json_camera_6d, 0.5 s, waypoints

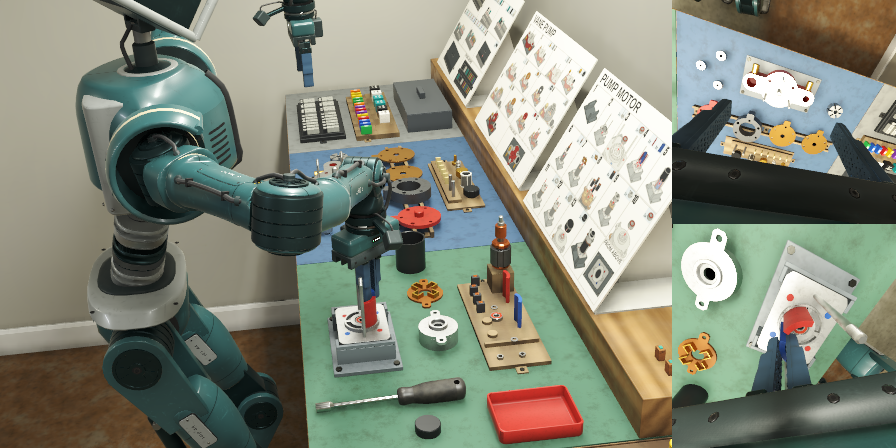R 55 112 1440, 7 89 45, -74 35 -58, 7. L -67 -325 1868, 8 89 45, -15 -43 89, 110. Base. Camera 845, -8 -89 -45
{"right": {"position": [0.055, 0.112, 1.440], "rotation": [0.668, 0.290, -0.685, -0.740, 0.348, -0.575], "gripper": 0.007}, "left": {"position": [-0.067, -0.325, 1.868], "rotation": [-0.985, 0.138, -0.104, -0.155, -0.434, 0.888], "gripper": 0.110}, "base": [0.000, 0.000, 0.000]}

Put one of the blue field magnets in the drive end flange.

{"right": {"position": [0.055, 0.115, 1.442], "rotation": [0.662, 0.297, -0.688, -0.746, 0.354, -0.565], "gripper": 0.022}, "left": {"position": [-0.067, -0.325, 1.868], "rotation": [-0.985, 0.138, -0.104, -0.154, -0.434, 0.888], "gripper": 0.110}, "base": [0.000, 0.000, 0.000]}
